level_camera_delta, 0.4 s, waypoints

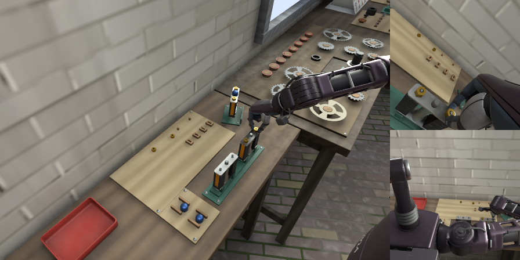R 188 566 584, -1 100 1, -73 -1 68, 3, tips 9 29 105, 14 50 106, 6 38 58, -9 35 52, -18 34 47. Base. Camera 1536, 0 70 71, 100 -1 0

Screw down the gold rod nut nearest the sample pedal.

R500500500500500500506t496497500i506503500m500500499r500500500l500500500 B500500500
